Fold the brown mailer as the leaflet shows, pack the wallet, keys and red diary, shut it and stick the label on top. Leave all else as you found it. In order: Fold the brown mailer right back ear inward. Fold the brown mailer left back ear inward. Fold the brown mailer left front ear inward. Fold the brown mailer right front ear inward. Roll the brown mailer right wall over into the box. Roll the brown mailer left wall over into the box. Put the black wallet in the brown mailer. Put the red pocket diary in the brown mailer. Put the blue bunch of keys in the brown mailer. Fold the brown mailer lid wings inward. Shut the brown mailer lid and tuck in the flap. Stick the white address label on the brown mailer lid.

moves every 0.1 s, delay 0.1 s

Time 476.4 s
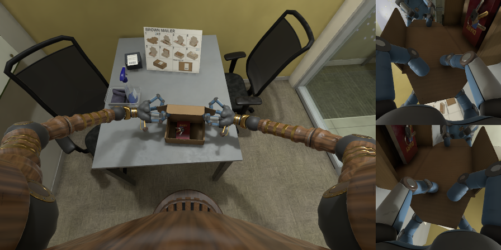C561 R527708386412522542514427567028t500486674i534500632m500534632r465501632e637625291 L474708390595522522499573431033t500518677i535500632m500465632r466499632e371621305 E500562

R497499496500516501500t500500499 L503500497500481499500
R496500496500516501500 L503500497500481499500t500497498
R495500495500516501500t500502498 L504500496500481499500t500493495
R494500495501516501500t500503499 L505500495500482499500t500492494
R493500494501516501500 L506500494500484498500t500491493
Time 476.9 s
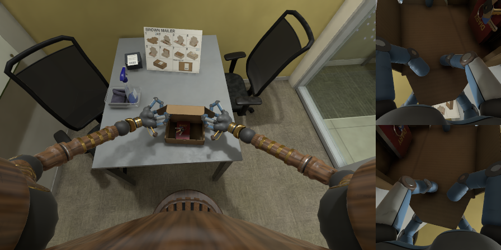C561 R526708386428522566534428561029t500485674i534500632m500534632r464501632e632641266 L475708390582521554524573435032t500517677i535500632m500465632r465498633e368634281 E500562

R491500493500513501500 L508500492500486498500t500491493
R489500491500511501500 L510500490500488499500
R486500491500509501500 L512499490500491499500
R480499490501504501500t500494505 L518499487t500512510
R481500489500498500500t500492506 L518500487500502500500t500512508
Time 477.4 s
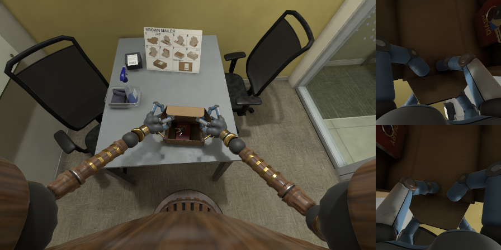C561 R523708383445520581548428551027t500488673i534500632m499534632r464501632e612656243 L478708387567520571539572443022t500507668i535500632m499465631r465499632e378648259 E500562

R499501492500494500500 L502501493500506501500t500506503
R519501495500491500500t500498501 L482501499500509501500t500499499
R529501491500489499500t500501499 L471500495500511501500
R531500483500488499500t500502499 L467499487500511501500t500500501
R531499478500488499500 L466500482501511501500t500501502
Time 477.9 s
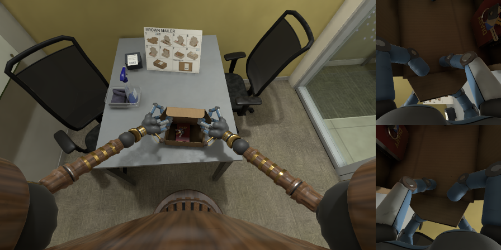C561 R526708379436521574542428556034t500481678i534500632m500534632r465500632e624649249 L474708383575520563532572438031t500516675i535500632m500465632r466500632e369641265 E500562

R529499478500489500500 L469500482501511500500t500502502
R518500486 L481500488500507500500
hold
R499500499501499500500
R500500499
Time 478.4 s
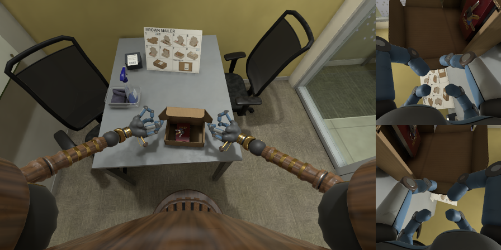C561 R536708371426521564533428561033t500482678i534500632m500534632r465500632e640636255 L462708376583521552523572435033t500518677i535500632m500465632r466500632e359630270 E500562

hold
hold
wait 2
R500500498
hold
hold
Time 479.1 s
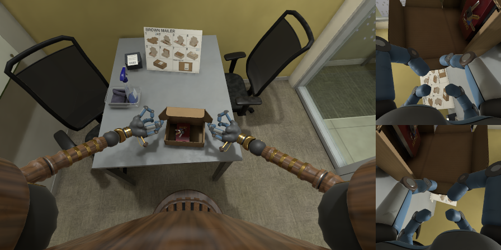C561 R536708370426521564532428561033t500482678i534500632m500534632r465500632e640636255 L462708376583521552523572435033t500518677i535500632m500465632r466500632e359630270 E500562

hold
R508497485496497499500 L487497488497505502500
R516495472494493497500 L476495479494510504500e475464515
R518494481495489494500 L478494487496513507500e479459530
R513496497497486491500 L487496500499515509500
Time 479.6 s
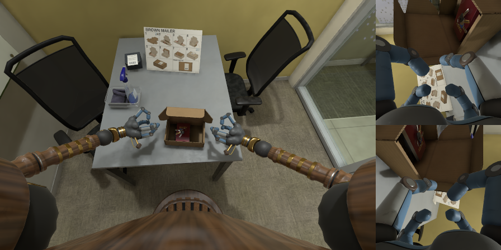C561 R541708363423527558526430567033t500482678i534500632m500534632r465500632e646629256 L456708371586527544514570430033t500518677i535500632m500465632r466500632e354622273 E500562

R511497507498484490500 L491497508499516510500
R510497509498484490500 L491497509499516510500
R510496507498484490500 L491496508500515511500
R510495505498484490500 L491495507500515511500
R510495505499485490500 L491494506500516510500
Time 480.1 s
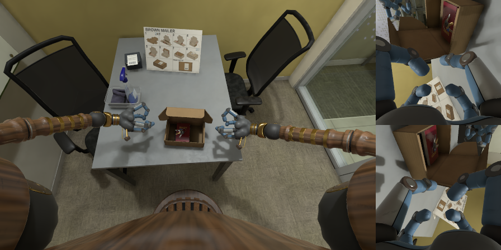C561 R546707365416544533493431572032t500482678i534500632m500534632r465500632e655604285 L451707373588544518480569430033t500518677i535500632m500465632r466500632e351602296 E500562

R510495506499485490500 L492495507500516510500
R509496507498484490500 L493497508500515510500e518476537
R507497508498484490500 L495497509500515510500e519482532
R502497508498485490500e470468546 L499497509500515510500e521486530
R498497509499485490500e469474541 L503497509500515511500e524489530
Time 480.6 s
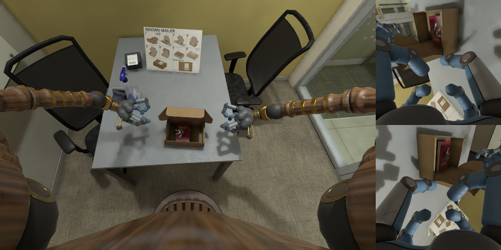C561 R551706368420559508460438568032t500482678i534500632m500534632r465500632e647580313 L447706377580559494449562441033t500518677i535500632m500465632r466500632e359586317 E500562

R494498510499484490500e465480539 L507498508500516511500e527491530
R492499510498484490500e462484537 L511498508500516510500e529494529
R491498511498485489500e459485536 L512498510500515510500e532496530
R490498511498485489500e458488533 L511499510500515510500e533497527
R490498511499484490500e458492529 L512498509500515510500e535500527
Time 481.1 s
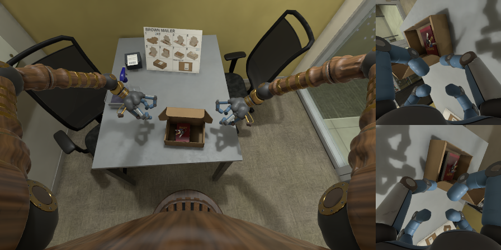C561 R548705373434573484432450554032t500482678i534500632m500534632r465500632e630569332 L451705382563573473424550459033t500518677i535500632m500465632r466500632e372581331 E500562

R490499510499484490500e458496526 L512498508500515510500e536503525
R490499510498485490500e458499523 L512499508500516510500e537505521
R490498510498485490500e457502521 L512499508500515510500e538507520
R489499510499485490500e457504519 L513499508500515510500e540507519
R490499509499486491500e459506516 L512498508500514510500e539508517
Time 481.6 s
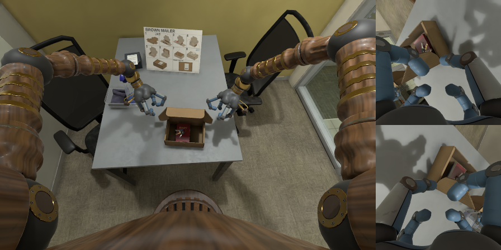C561 R543706379455582465412466532032t500482678i534500632m500534632r465500632e609565345 L456706386538582458408535484033t500518677i535500632m500465632r466500632e390581342 E500562

R494499505499491494500e473506510 L507498504500509507500e527507510
Le512505504
L500499498
hold
hold
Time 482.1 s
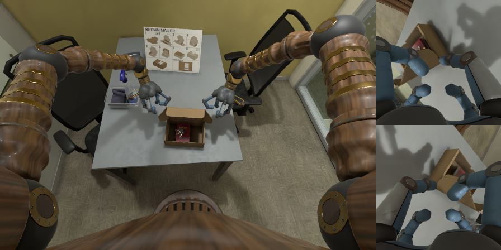C561 R542705380465585460406473522032t500482678i534500632m500534632r465500632e599565349 L458705388527585454404527494033t500518677i535500632m500465632r466500632e399582346 E500562

hold
Lt500487502
Lt500482501
Lt500485500
Lt500493499
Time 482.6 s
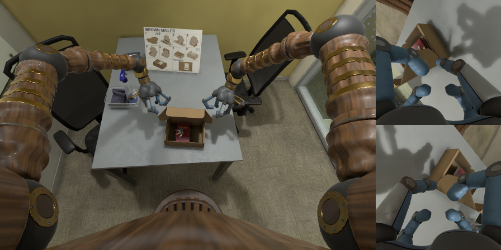C561 R542706381465585460407472523032t500482678i534500632m500534632r465500632e599565349 L459706388527585454404527494019t500504680i535500632m500465632r466500632e399582346 E500562

hold
R500499499
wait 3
Rt500513502
Rt500518501
hold
